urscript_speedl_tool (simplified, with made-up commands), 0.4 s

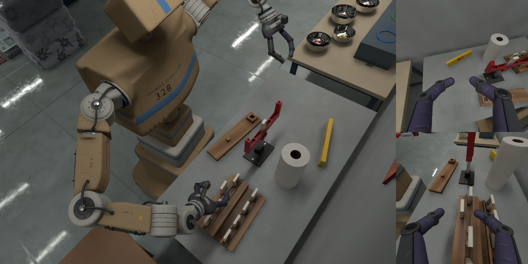R -24 908 353, 43 64 64, 83 0 -56, 57, tips 0 -43 146, 0 31 147. L 258 725 796, 43 71 -56, -79 0 -61, 28, tips 0 23 146, 0 -22 146. Base. Camera 1706, -8 83 55, 99 10 0

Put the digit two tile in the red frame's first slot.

right: speedl(in_tool([-0.001, 0.002, 0.004, 0.00, 0.01, -0.02]), a=5)
right: rq_move(191)
right: set_thumb([0.000, 0.036, 0.000])
right: set_index([0.000, -0.012, 0.000])
left: speedl(in_tool([0.000, 0.000, 0.000, 0.00, 0.00, 0.00]), a=5)
left: rq_move(198)
left: set_thumb([0.000, 0.000, 0.000])
left: set_index([0.000, 0.000, 0.000])
set_base([0.000, 0.000, 0.000])
